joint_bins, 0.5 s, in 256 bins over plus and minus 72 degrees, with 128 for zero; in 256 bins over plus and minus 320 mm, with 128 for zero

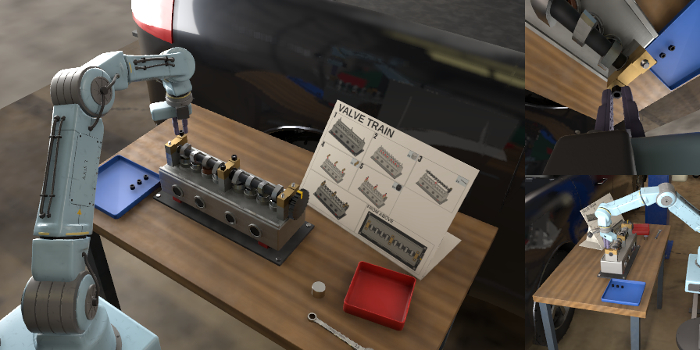R joints -33 43 -26 74 -4 79 111, 630 199 196, 0 0 -100, -80 60 0, 12. Torso joints 493. Base. Camera -224 -666 1030, 63 44 -64, 57 -82 0

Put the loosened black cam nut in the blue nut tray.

142 125 156 127 108 125 34 0 128 128 128 128
